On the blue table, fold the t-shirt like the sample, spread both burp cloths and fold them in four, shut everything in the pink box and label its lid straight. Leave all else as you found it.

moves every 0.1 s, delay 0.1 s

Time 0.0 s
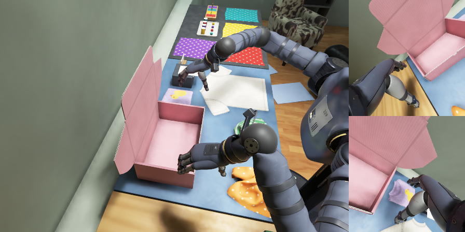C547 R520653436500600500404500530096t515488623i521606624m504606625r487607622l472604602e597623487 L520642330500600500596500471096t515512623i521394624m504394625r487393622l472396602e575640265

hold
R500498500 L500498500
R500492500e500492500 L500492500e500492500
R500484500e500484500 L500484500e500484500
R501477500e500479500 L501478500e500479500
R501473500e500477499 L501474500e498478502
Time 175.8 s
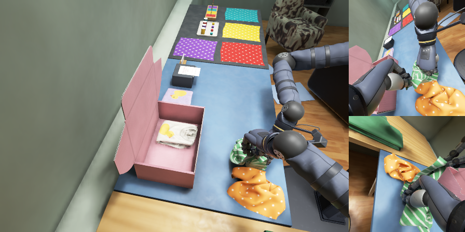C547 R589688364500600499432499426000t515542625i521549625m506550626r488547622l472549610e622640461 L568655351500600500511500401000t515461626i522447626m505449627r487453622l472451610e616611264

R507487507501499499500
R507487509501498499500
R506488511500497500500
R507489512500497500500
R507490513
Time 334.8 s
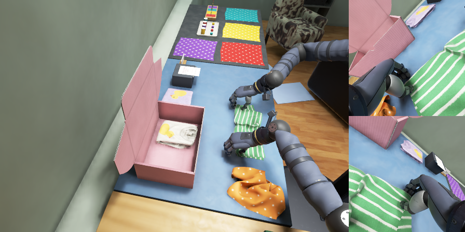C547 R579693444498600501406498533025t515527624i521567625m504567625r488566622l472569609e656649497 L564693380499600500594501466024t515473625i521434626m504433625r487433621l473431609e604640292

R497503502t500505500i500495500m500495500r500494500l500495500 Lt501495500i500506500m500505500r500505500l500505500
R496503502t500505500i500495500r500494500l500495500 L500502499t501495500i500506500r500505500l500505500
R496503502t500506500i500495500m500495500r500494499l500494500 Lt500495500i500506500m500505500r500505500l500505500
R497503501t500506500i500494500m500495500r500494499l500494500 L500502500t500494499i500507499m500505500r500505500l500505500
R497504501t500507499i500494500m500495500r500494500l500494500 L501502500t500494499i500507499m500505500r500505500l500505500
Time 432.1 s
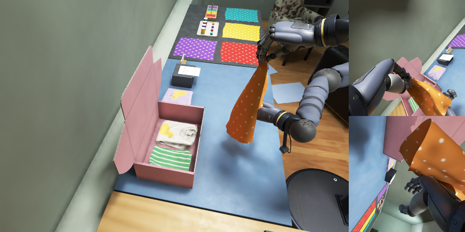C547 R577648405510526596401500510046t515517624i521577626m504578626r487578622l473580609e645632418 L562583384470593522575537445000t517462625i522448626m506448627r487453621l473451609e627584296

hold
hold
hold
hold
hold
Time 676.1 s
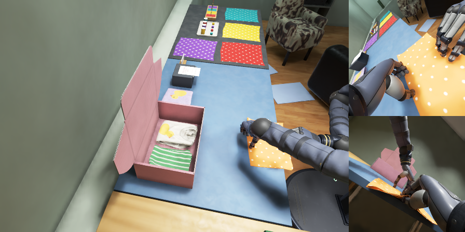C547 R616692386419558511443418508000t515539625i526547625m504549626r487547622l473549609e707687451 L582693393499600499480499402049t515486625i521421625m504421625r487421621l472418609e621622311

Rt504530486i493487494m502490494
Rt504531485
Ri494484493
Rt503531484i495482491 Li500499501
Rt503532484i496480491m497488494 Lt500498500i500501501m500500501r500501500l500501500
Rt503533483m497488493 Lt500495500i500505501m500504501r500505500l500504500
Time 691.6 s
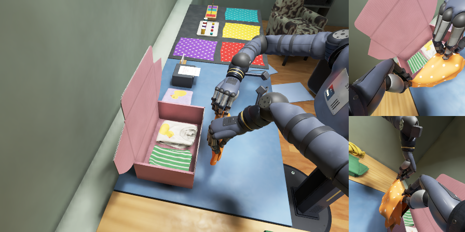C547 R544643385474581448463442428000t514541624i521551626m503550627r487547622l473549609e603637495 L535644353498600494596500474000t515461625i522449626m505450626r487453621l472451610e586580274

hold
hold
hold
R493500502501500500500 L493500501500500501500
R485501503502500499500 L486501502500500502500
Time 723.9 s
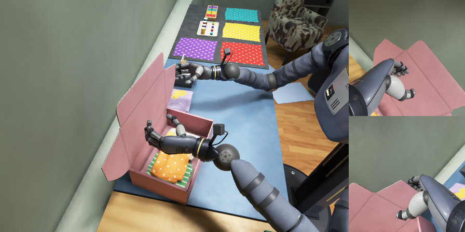C547 R505636432422503437437500578083t515500624i521601625m504595625r488595622l473587610e621676471 L488625360453503588588500547049t515484624i521422625m504420625r487417622l472418609e588642275

R497499502t500506500m500495500r500495500l500502499 L502502486500501500500t500492499i500506499m500501500r500503500
R497499501t500506500m500495500r500495500 L501502484t500498500i500501500m500502500r500503500
R497499501t500505500m500495500r500495500 L500504482t501491499i500505500m500503500
R497499501t500505500m500495500r500495500l499507498 L499504481t500503500i500498500m500501500
R498499502t500505500m500495500r500495500 L499503480i500498500
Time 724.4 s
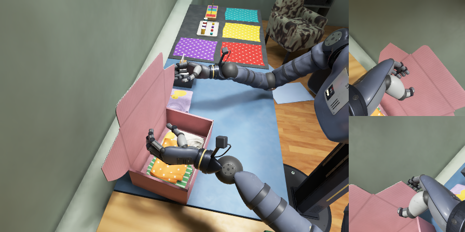C547 R503636433422503437437500578070t515509624i521601625m504587625r488587622l473583611e620675471 L489627352455503589589500545040t515480624i521425625m504424625r487423622l472421609e593640270

R498499502t500504500m500495500r500495500 L498504479
R498499502t500504500m500495500r500495500 L498505479
R497498501t500503500m500495500r500495500 L497504480
Rt500503500m500495500r500495500 L496504481
R498499501t500503500m500495500r500495500 L495503481
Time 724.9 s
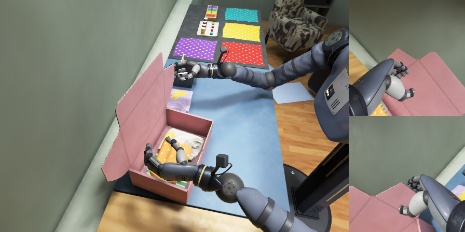C547 R501636434422503437437500578060t515515624i521601625m504580625r488580622l473588610e618674472 L488629341455503589589500545044t515483624i521424625m504424625r487423622l472421609e597637265

R498500501m500495500r500495500 L495504481
R498499501t500503500m500495500r500495500 L494504482
R498499501m500495500r500495500 L493505482
R498499501t500502500m500495500r500495500 L493504482
Rt500502500m500495500r500495500 L493504483
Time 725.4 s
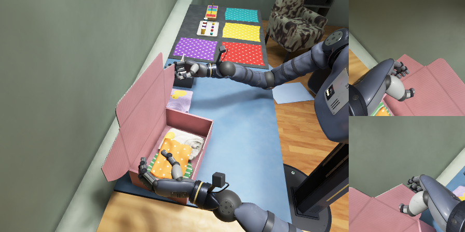C547 R500635434422503437437500578052t515519624i521601625m504571625r488573622l473588610e618674472 L485632330455503589589500545044t515483624i521424625m504424625r487423622l472421609e599634263

R499499500t500502500m500495500r500495500e498497503 L492503484
R498499500t500502500m500495500r500495500 L492504485
R498499501t500502500m500495500r500494500 L492503486
R499499501t500502500m500495500r500494500 L492502488
R499499501t500503500m500495500r500494500 L492502489
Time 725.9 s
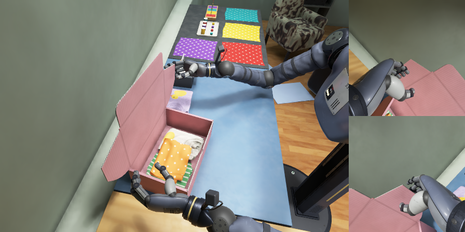C547 R499635434422503437437500578046t515521624i521601625m504564625r488565622l473588610e617673473 L481634322455503589589500545044t515483624i521424625m504424625r487423622l472421609e598631262

R498500501t500497500m500495500r500500499 L492502490
R498500501m500495500 L491501492
R499500501m500495500r500502500 L489501492
R499499502m500494499 L489501493
Rt500504500i500497501m500499499r500510500 L489501494
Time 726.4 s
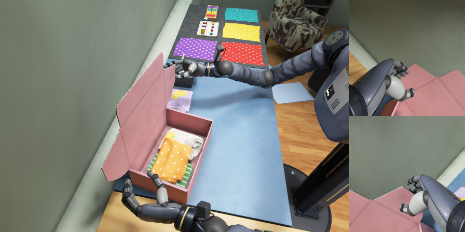C547 R498635435422503437437500578044t515520624i521601625m504557626r488563621l472589609e616672473 L476635316455503589589500545044t515483624i521424625m504424625r487423622l472421609e595628264

R499500501t501517497i500490502m500497498 L488501494
R499500501t502529491i500482502m500495496r500507500l500501500 L489500496
Rt503535486i500478501m500490495r500496499l500499500 L493500498
Rt503524489i500484499r500495499l500499500 L498500499
Rt502516494i500489498m501485494r500495499
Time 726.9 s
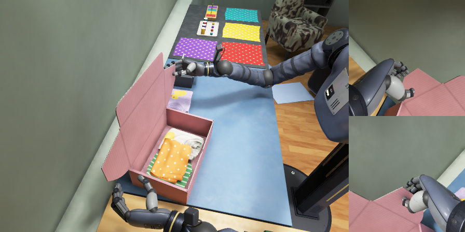C547 R497635435422503437437500578011t516542619i521582627m504554624r488571621l473588609e616672473 L470635314455503589589500545044t515483624i521424625m504424625r487423622l472421609e591627266

R500500500t502518494i500488496m503476491r500497500l500499500
Rm504476490r500497500
Rt503520492i500493498m505476488r500497500l500499500
Rt503522490i500496499m504476486r500497500l500499500
Rm504475485r500497500
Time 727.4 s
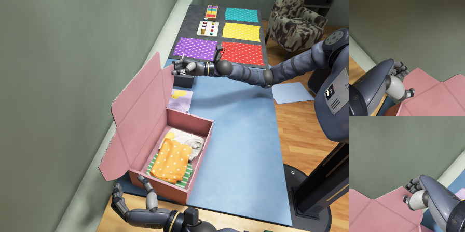C547 R498635436422503437437499578000t516546620i521565623m502555629r488565621l473586610e616672473 L470635314455503589589500545044t515483624i521424625m504424625r487423622l472421609e591627266

Rt502522489i500498499r500497500l500499500
R500500500m503474484r500497499
Rt502522488i500498499m503473483r500497499l500499500 L499500500
L493499498
Rt502523488m503472482 L486499496
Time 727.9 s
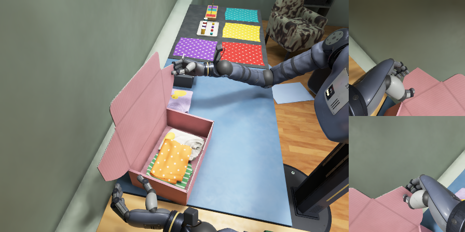C547 R497635435422503437437499578000t516547621i521562622m503555629r487561620l472584610e616672473 L470635314455503589589500545044t515483624i521424625m504424625r487423622l472421609e591627266

L483500497500501501500
L483500498
Rm503471481r500499500l500499500 L483500500
L484499502499500500500
L484499504499501500500
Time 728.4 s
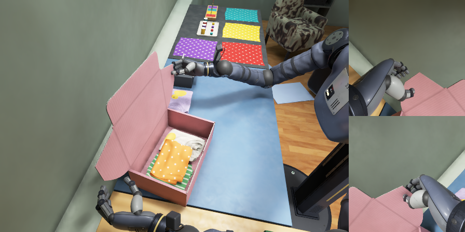C547 R497635435422503437437499578000t516548621i521563622m503555629r487561620l472583610e616672473 L460635313456503590590500544044t515483624i521424625m504424625r487423622l472421609e583626273

Rt501522488m503470480 L483499506500502500500
L483500508
L485500510500501500500
Ri500498500m503470479 L491499511500501500500
L496499512
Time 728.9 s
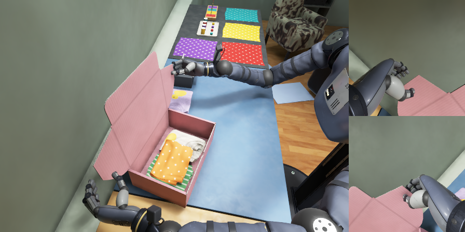C547 R497635435422503437437499578000t516548621i521563622m503555629r487561620l472583610e616672473 L452635317459503591591501541044t515483624i521424625m504424625r487423622l472421609e573625283

L500500514
Rt501521488i500499500r501497500 L502500516
L502500511
hold
hold
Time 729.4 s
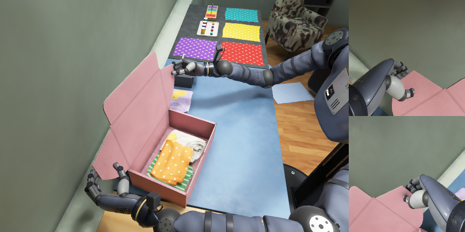C547 R497635435422503437437499578000t516547621i521563623m503555629r488559621l472583610e616672473 L452635323459503591591501541044t515483624i521423625m504424625r487423622l472421609e573626284

hold
Lt500496500i500504500m500504500r500504500l500504500
Li500505500r500505500l500505500
Lt500496500i500499500m500504500r500505500l500505500
Lt500497500i500498500m500498500r500505500l500505500
Rt500520489r500498499 Lt500497500r500505500l500505500
Lt500497500r500505500l500505500
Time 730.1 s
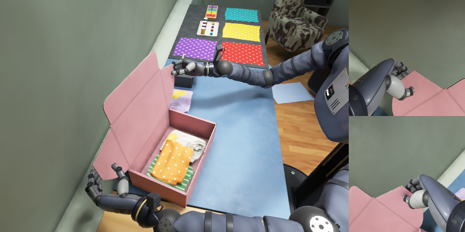C547 R497635435422503437437499578000t517547621i521563623m503555629r488559621l472583610e616672473 L452635323458503591591501542039t515479624i521424625m504426625r487429622l472427609e573626284

Lt500497500r500500499l500505500
Lt500497500l500505500
Lt500497500r500499500l500505500
Lt500497500l500505500
Lt500497500l500505500
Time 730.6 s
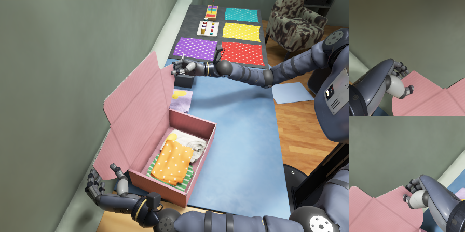C547 R497635435422503437437499578000t516547621i521563623m503555628r488559621l472583610e616672473 L452635323459503591591501541035t515474624i521424625m504424625r487429621l472435609e573626284

Ll500505500
Lt500497500l500505500
Rt500520490r500499500 Ll500505500
Lt499498500l500506500
Lt499498500
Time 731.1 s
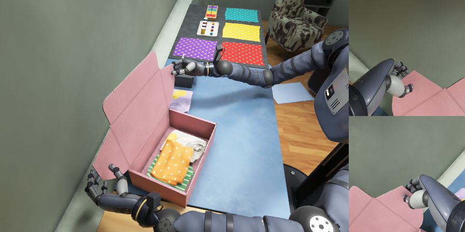C547 R497635435422503437437499578000t516547621i521563623m503555628r488559621l472583610e616672473 L452635323459503591591501541031t516470624i521423625m504424625r487429622l472443609e573626284

Lt500498500
Lt500498500
Lt500498500
Lt500498500
Lt500498500
Lt500498500
Lt500498500
Lt500498500
Lt500498500
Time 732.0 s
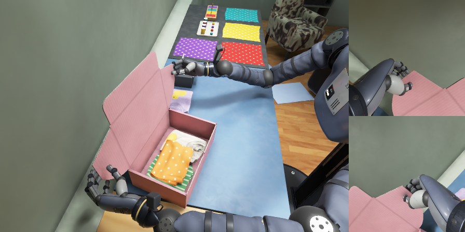C547 R497635435422503437437499578000t516547621i521563623m503555628r488559621l472583610e616672473 L452635323459503591591501541025t515464624i521423625m504424625r487429622l472447609e573626284

Ri499500500r499500500 Lt500498499i500502500m500501500l500485501
Lt500496499i500504500m500502500l500480500
Lt500496499
Lr500501499l501493499
Li500503499m500502499r500502499
Lt500499500m500502500r500501500l500501500
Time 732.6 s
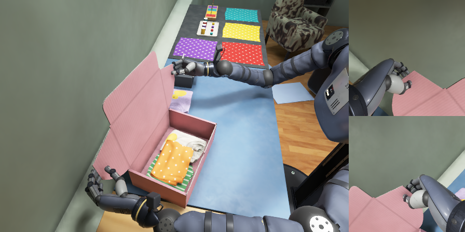C547 R497635435422503437437499578000t516547621i520563623m503555628r487559621l472583610e616672473 L452635323459503591591501542019t515459623i521426625m504426625r487430622l472428609e573626284

Li500503500
hold
Li500503500r500501500
Lt500499500m500502500
Ll500501500
hold
Lt500499499i500503499r500501500
hold
Li500503500
Lr500501500
hold
Ri501501500m503471480
hold
Rt499518491i500497499m503470479r500500501
hold
Rt499517491r501495498 Lr500501500
hold
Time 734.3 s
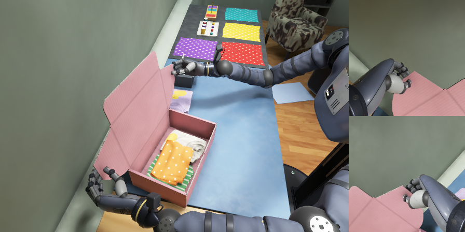C547 R497635436422503437437499578000t516547621i520562623m503555628r487559622l472583610e616672473 L452635323458503591591501542014t516457622i521428625m504428625r487432622l472430609e573626284

hold
hold
hold
hold
hold
Rt499519491r500498500
hold
hold
hold
hold
hold
hold
hold
hold
Rt499519490i500499500
hold
hold
hold
hold
hold
hold
hold
hold
hold
hold
Rt500520490i501500500r500499500
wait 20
R500500499500498499500t500521489i499500500m503471480r500499500 L500500500500501499500t500501501
R500499499499497499500 L499500499t499510502i500499500m500498500r500497500l500496500
R500500499499497499500 Lt499522503i500495500m500495500r500494500l500492500
R501500499499497499500t500519490i500497499 L499500499500501500500t499525502i500494500m500494500r500489500l500490500
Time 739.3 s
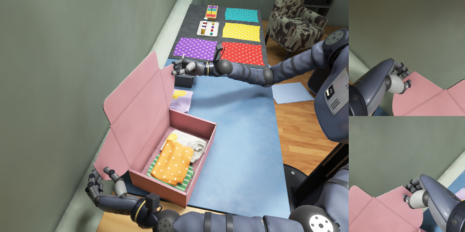C547 R498635435424503436436500577000t516547621i520563623m503555628r487558622l472583610e616671474 L452635323459504591591500541016t516459623i521428625m504428625r487432622l472429609e572625285

R501500500500497499500 Li500495500
R502499500500496499500
R503499500500496499500 Li500499500
R503500500500497500500t500520490i500499500r500500501 L500499499
R503500500499497500500t499518491m503470479r501494497
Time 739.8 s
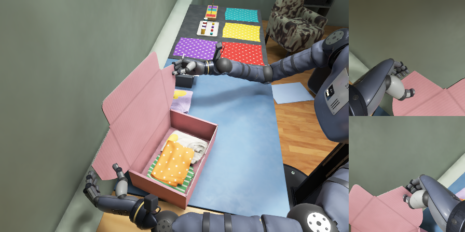C547 R498635435428504431431500572000t516547621i520562623m503555628r487558622l472583610e616669478 L451635323460504592592500540047t514484625i521422625m504422625r487421622l472419609e572625285

R504500499499496499500
R504499499500496499500t499519491r501494497
R503500500500496499500t500520490r500497499
R503500500500496499500 L500500501
R504500500500497499500
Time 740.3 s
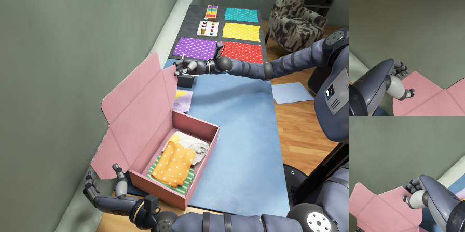C547 R500635434432503427427500568000t516546622i520561623m503554628r488555621l472583610e617667483 L451635322460504592592500540047t515484625i521422625m504422625r487421622l472419609e572625285

R504499499500497500500 L500500501
R504499499500497500500
R503499499499498499500
Rt499520490i500499499r500499500
hold
